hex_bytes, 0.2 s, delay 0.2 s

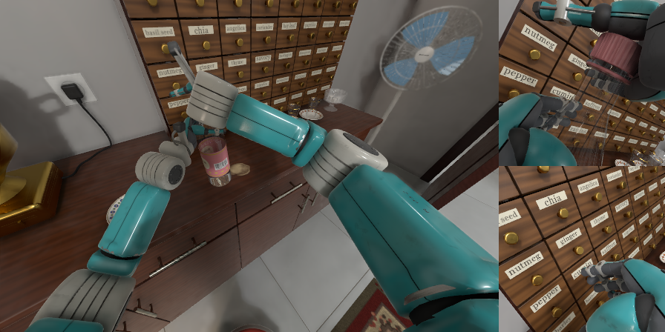R -130 121 371, -83 27 50, 52 0 86, 63, tips 10 -9 81, 14 70 82, 3 69 81, -8 68 80, -18 67 69. L -82 185 355, 83 0 56, 56 18 -81, 63, tips 10 13 79, 13 -70 82, 2 -70 83, -8 -69 81, -18 -71 66. Camera 376, 0 68 73, 100 0 0

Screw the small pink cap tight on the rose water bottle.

7FA7FB7C78008008000008008008008008008007FF80C8098008008008008008008077F87C78008008000008007D080F800800800800800800800800800800800800
